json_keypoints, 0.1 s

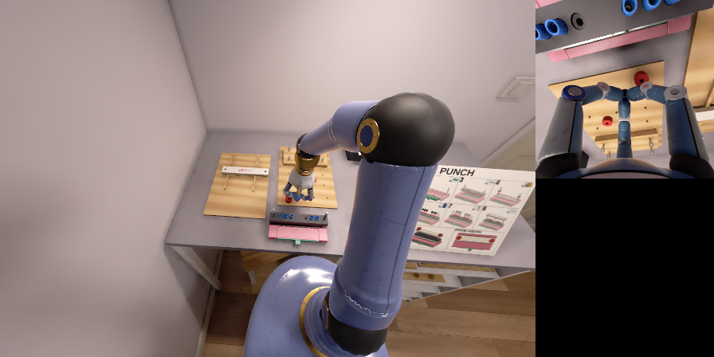R 449 76 65, 1 1 -100, 67 74 2, 7, tips 0 -11 132, 10 6 132, -11 6 132. Base. Head 5 52. Camera 16 157 704, 62 5 -78, 8 -100 0
{"arm": {"points": [446.8, 74.6, 185.2, 439.5, 65.8, 64.9, 457.6, 85.9, 65.4], "thumb": [0.0, -11.0, 131.8], "index": [10.0, 5.9, 131.6], "middle": [-10.6, 5.5, 131.7]}, "base": [0.0, 0.0, 0.000], "head": [0.079, 0.902]}

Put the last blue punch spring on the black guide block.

{"arm": {"points": [396.6, 59.0, 193.2, 388.6, 53.9, 73.2, 404.3, 66.2, 73.2], "thumb": [0.0, -8.6, 130.5], "index": [6.2, 3.3, 129.0], "middle": [-6.4, 3.4, 128.9]}, "head": [0.079, 0.900]}
